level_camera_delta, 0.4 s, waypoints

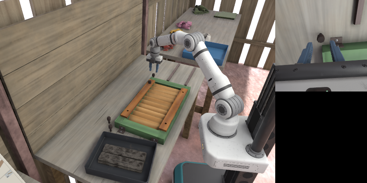R 137 847 1464, 0 100 -1, 90 -1 -44, 40. Base. Camera 1733, 1 58 81, 100 -2 0

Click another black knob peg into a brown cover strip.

R500539501501500499490 B500500500
